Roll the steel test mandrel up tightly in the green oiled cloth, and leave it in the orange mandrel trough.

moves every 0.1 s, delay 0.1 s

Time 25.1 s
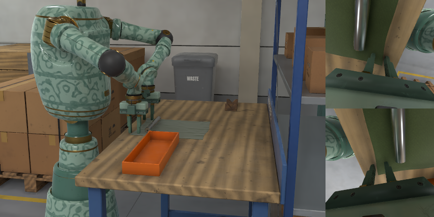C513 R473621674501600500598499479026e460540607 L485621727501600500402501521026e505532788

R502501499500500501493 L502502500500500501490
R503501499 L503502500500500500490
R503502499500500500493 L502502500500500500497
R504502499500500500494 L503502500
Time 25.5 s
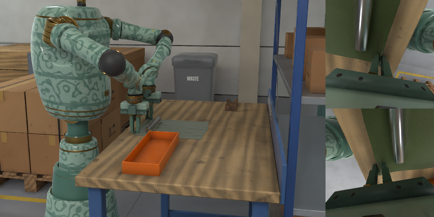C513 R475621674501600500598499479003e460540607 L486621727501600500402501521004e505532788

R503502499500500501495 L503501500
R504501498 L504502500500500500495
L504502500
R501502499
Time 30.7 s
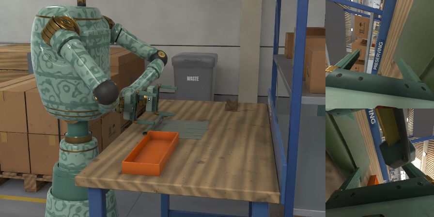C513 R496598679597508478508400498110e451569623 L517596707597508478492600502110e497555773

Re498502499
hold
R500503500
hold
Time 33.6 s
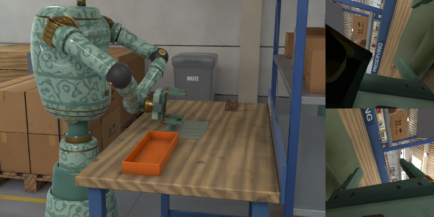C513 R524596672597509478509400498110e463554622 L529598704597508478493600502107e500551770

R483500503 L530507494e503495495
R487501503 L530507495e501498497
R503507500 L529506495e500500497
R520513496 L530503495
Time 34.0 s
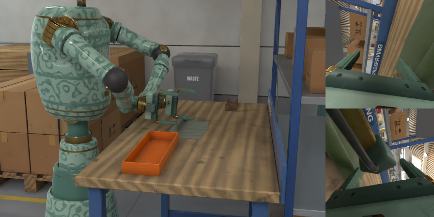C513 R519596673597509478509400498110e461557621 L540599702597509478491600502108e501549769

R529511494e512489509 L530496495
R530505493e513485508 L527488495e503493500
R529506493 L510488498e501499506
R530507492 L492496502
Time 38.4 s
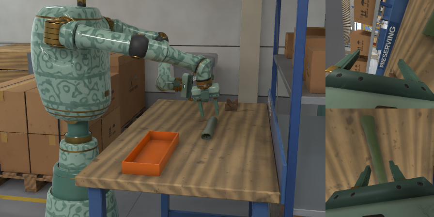C513 R553608684520597514597483481053e480532648 L558586736597509479491600502110e499535804

R501531502500499499500
R500524501
R499515500
R500507500
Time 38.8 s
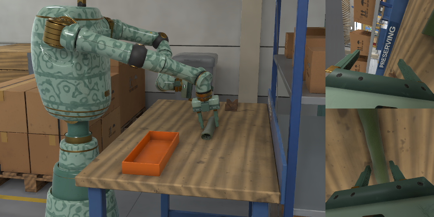C513 R554618685520597514597482482053e478540655 L558586736597509479491600502110e499535804

R500502500
hold
hold
R500499500500500500460
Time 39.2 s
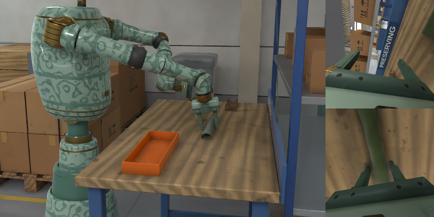C513 R554619685520597514597482482053e478541656 L558586736597509479491600502110e499535804

R500499500500500500460
R499500500500500500490
R499500500500500500490
R499499500500500500490
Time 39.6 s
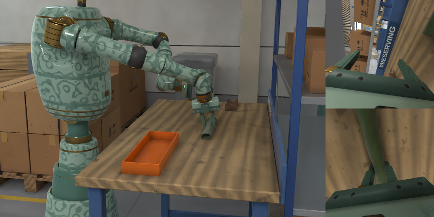C513 R554619685521597514597482482029e478541656 L558586736597509479491600502110e499535804

R499494500500500500490
R499487499
R497479496e504480480
R494472492
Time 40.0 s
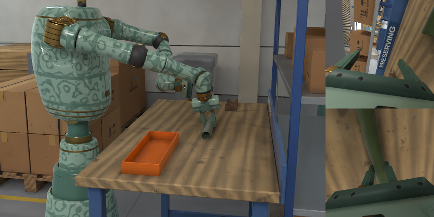C513 R553615684520597514597482482029e479537651 L558586736597509479491600502110e499535804

R488469483500500500500
R482474476500500501500
R476483467501500502500
R471491461501500502500
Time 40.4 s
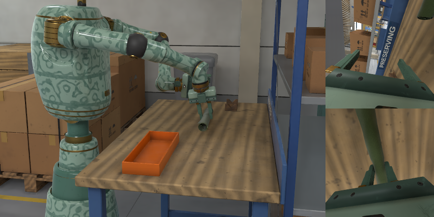C513 R548606676519597513597483482029e478528638 L558586736597509479491600502110e499535804

R468495457501501503500e482487451
R468497457501501503500e480488456
R468498458501500503500e479492460
R468497457501500503500e475493461
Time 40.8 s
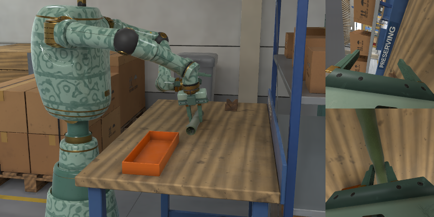C513 R534605656515598515597488481029e469522613 L558586736597509479491600502110e499535804

R468497457e473495463
R468497457500500502500e471494466
R468498457500500503500e471496470
R469497457501501503500e470497472
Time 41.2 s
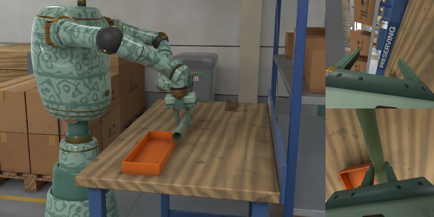C513 R521605637512598515598491481029e456520598 L558586736597509479491600502110e499535804

R469497458501501503500e467498473
R468497458501500503500e467498476
R468497457500500503500e467498479
R468497457500501503500e466499481
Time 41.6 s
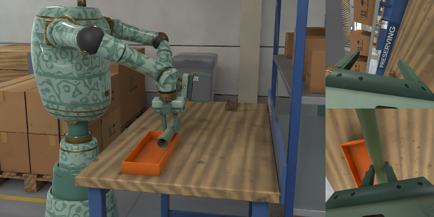C513 R508605618507598516598496480029e442519588 L558586736597509479491600502110e499535804

R469498459e469499484
R472498462501500502500
R478497471501500502500
R485497481
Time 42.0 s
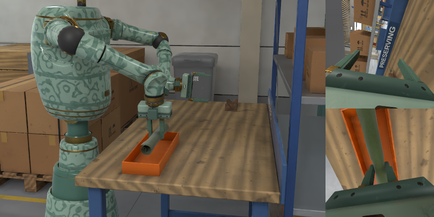C513 R497605602504598517598499480029e430519582 L558586736597509479491600502110e499535804

R493497491
hold
hold
hold
hold
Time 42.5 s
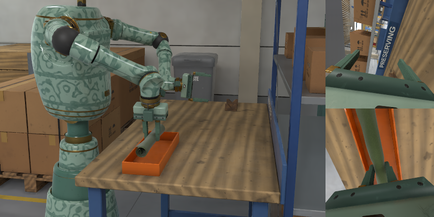C513 R495605600504598517598499480029e428519581 L558586736597509479491600502110e499535804

hold
R499497501
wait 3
R500508501
R502519501
R503524501500500501500
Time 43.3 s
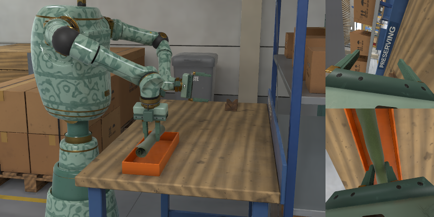C513 R495608600504598517598499479029e429521582 L558586736597509479491600502110e499535804

R503522501
R501516501
R500509501
R499502501
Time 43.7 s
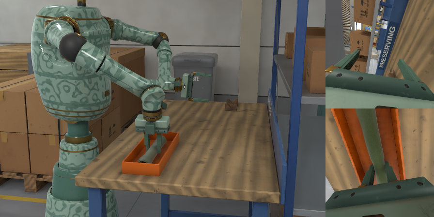C513 R496618600504598517598500479029e433525584 L558586736597509479491600502110e499535804

hold
hold
hold
R499499500
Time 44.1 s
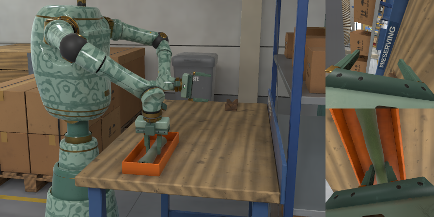C513 R496618601504598517598500479029e433525584 L558586736597509479491600502110e499535804

R499499500500500500519
hold
R500498501
hold
hold
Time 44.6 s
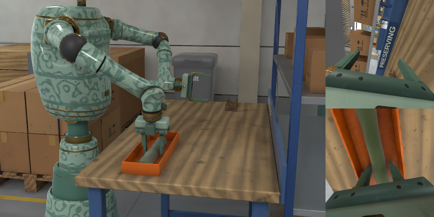C513 R496617601504598517598500479048e433525584 L558586736597509479491600502110e499535804

hold
R499497500
R499485500
R499472500e493485496
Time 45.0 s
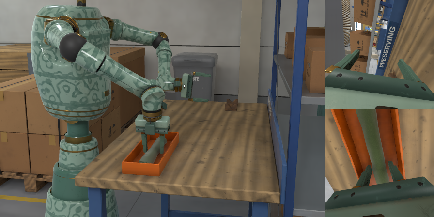C513 R496615601504598517598500480048e432524583 L558586736597509479491600502110e499535804

R499462500
R496458501500500500538
R488457503
R480458505500500500540
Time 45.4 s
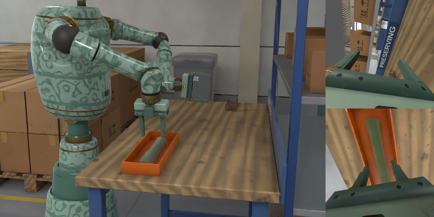C513 R494598601504599517598499480086e425517580 L558586736597509479491600502110e499535804

R478464506500500500524
R481473505
R489485503
hold
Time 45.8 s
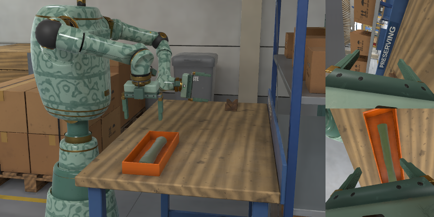C513 R487586603505599516598499480110e415514578 L558586736597509479491600502110e499535804

hold
hold
hold
hold
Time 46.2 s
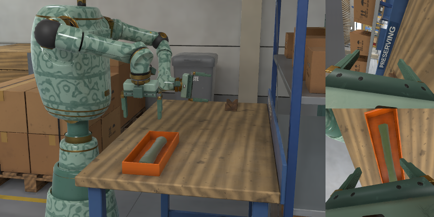C513 R487586603504599517598499480110e415514578 L558586736597509479491600502110e499535804

hold
hold
hold
hold
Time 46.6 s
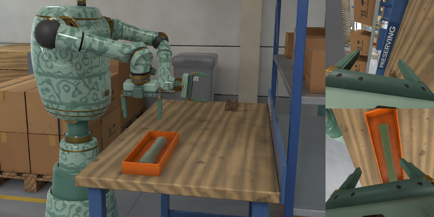C513 R487586603504599517598499480110e415514578 L558586736597509479491600502110e499535804

hold
hold
hold
hold
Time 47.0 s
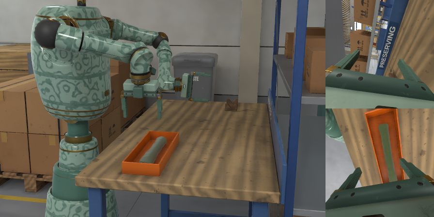C513 R487586603504599517598499480110e415514578 L558586736597509479491600502110e499535804

done
